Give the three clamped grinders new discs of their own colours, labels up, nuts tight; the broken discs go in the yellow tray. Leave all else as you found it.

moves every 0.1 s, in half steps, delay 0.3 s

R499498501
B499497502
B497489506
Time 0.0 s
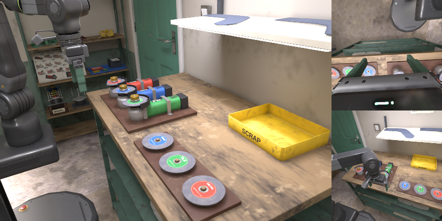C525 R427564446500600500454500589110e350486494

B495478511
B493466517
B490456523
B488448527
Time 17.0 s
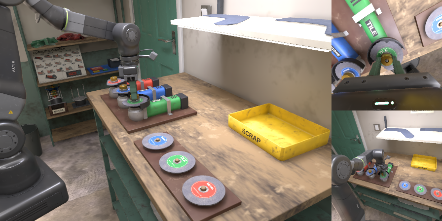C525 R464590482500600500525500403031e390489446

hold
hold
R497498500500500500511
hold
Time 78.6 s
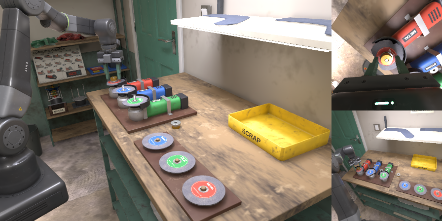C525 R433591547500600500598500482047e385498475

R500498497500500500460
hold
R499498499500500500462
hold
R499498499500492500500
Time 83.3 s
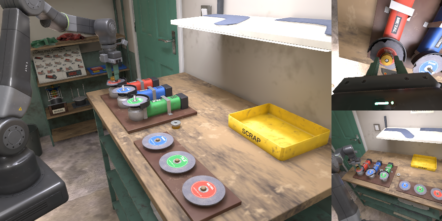C525 R433590547500600500560500420041e385498475

R499500499500612500500
R499500499500612500500
R500498497500612500500
R500498497500612500500
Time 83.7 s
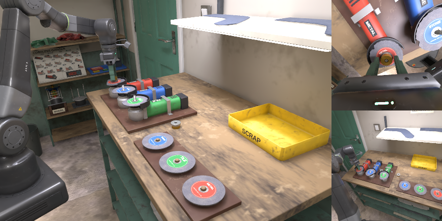C525 R432590547500600500483500402041e385498475

R500498497500612500500
R500498497500610500500
R499498499500610500500
R499498499500612500500
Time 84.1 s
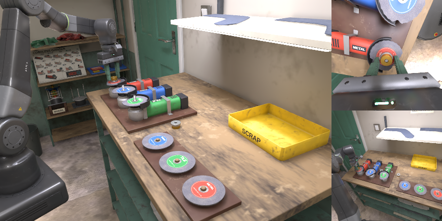C525 R432590547500600500416500446041e385498475

R500500500500612500500
R501500499500612500500
R500498497500612500500
R498496496500612500500
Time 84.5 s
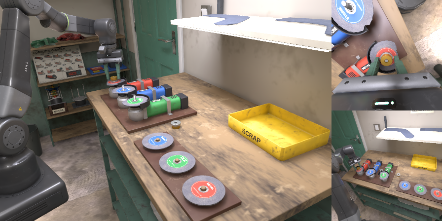C525 R432590547500600500403500524041e385498475

R500498497500612500500
R499500499500612500500
R499498499500612500500
R500498497500610500500
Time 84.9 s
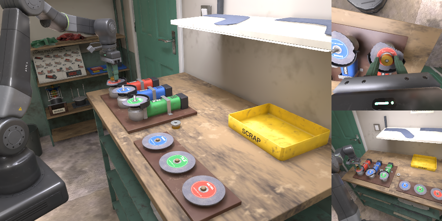C525 R433590547500600500452500588041e385498475

R500498497501604499500
R500498497501566499500
R499498499500524500500
R499498499500504500500
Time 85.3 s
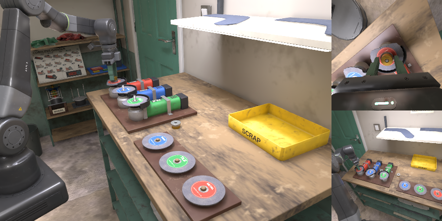C525 R433590547500600500529500596041e385498475

R500500497500500500460
R500498497
hold
hold
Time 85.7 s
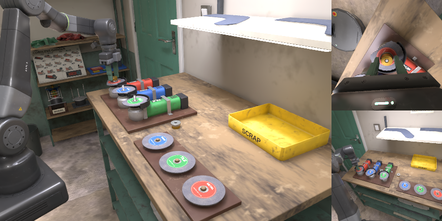C525 R432590547500600500539500592041e385498475

hold
hold
R498498496500492500500
R498498496500454500500
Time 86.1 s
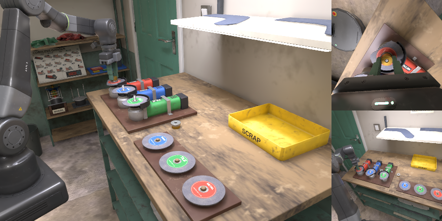C525 R433590547500600500539500592029e385498475

R498498496500414500500
R498498496500392500500
R498498496500388500500
R498498496500388500500
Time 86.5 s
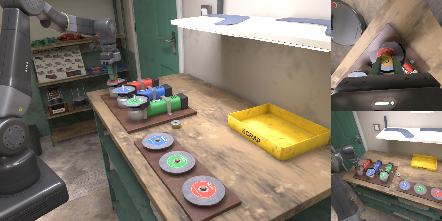C525 R433590547500600500509500600029e385498475

R498498496500386500500
R498498496500386500500
R498498496500388500500
R498498496500388500500
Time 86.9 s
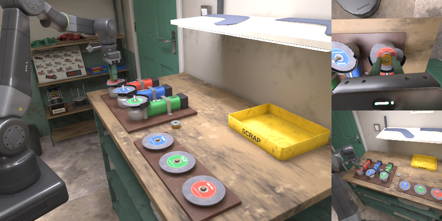C525 R433590548500600500433500574029e385498475

R498498496500386500500
R498498496500386500500
R498498496500386500500
R498498496500386500500
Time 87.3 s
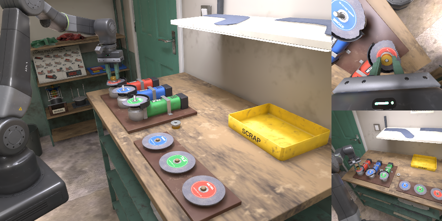C525 R433590548500600500400500502029e385498475

R498498496499388499500
R498498496499388499500
R500498497499386499500
R500498497500386500500
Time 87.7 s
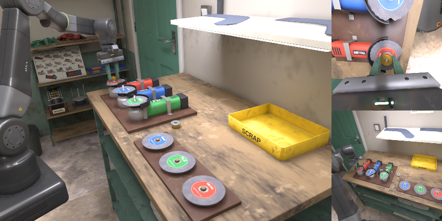C525 R432590548500600500430500428029e385498475

R500498497500388500500
R500498497500388500500
R500498497500388500500
R500498497500388500500
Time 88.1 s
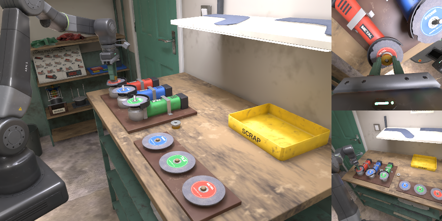C525 R432590547500600500506500400029e385498475

R500498497500396500500
R500498497500434500500
R500498497500474500500
hold
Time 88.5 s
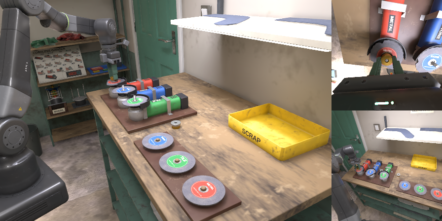C525 R433590547500600500576500435029e385498475

hold
R500498497500502500512
hold
hold
hold
